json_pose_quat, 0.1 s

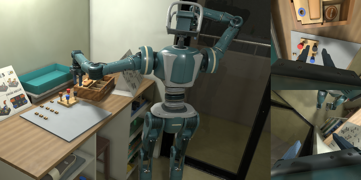R 329 -172 472, 0 1 -100, -34 94 0, 110. L 214 640 152, 0 1 -100, -68 -73 -1, 42. Base. Camera -1376 524 869, 89 -17 -43, -15 -99 7
{"right": {"position": [0.329, -0.172, 0.472], "rotation": [0.001, -0.170, 0.985, 0.003], "gripper": 0.110}, "left": {"position": [0.214, 0.640, 0.152], "rotation": [0.004, -0.930, 0.368, 0.002], "gripper": 0.042}, "base": [0.000, 0.000, 0.000]}

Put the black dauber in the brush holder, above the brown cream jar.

{"left": {"position": [0.193, 0.656, 0.133], "rotation": [0.005, -0.931, 0.366, 0.003]}}
